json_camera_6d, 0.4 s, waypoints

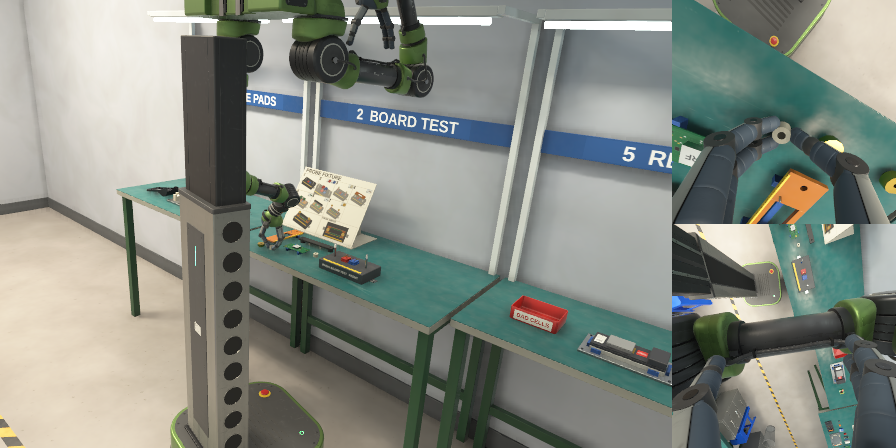R 97 -513 1388, -6 95 32, 79 -15 60, 126, tips 0 -75 146, 12 74 147, -12 74 147. L -266 89 2037, -6 95 32, -96 -14 25, 9, tips 0 14 144, 12 -13 146, -12 -12 146. Base. Camera 1572, 6 -95 -32
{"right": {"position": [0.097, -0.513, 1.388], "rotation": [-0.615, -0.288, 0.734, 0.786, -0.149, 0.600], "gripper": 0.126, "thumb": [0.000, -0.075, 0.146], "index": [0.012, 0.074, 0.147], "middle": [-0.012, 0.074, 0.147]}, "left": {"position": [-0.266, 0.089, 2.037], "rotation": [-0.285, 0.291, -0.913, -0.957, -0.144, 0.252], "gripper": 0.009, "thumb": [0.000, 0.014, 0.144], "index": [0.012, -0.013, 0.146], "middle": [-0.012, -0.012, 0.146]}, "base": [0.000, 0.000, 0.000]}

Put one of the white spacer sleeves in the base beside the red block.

{"right": {"position": [0.097, -0.513, 1.388], "rotation": [-0.615, -0.288, 0.734, 0.786, -0.150, 0.599], "gripper": 0.126, "thumb": [0.000, -0.075, 0.146], "index": [0.012, 0.074, 0.147], "middle": [-0.012, 0.074, 0.147]}, "left": {"position": [-0.228, 0.039, 2.003], "rotation": [-0.438, 0.263, -0.860, -0.897, -0.190, 0.399], "gripper": 0.000, "thumb": [0.000, 0.007, 0.141], "index": [0.012, -0.006, 0.144], "middle": [-0.012, -0.006, 0.144]}, "base": [0.000, 0.000, 0.000]}
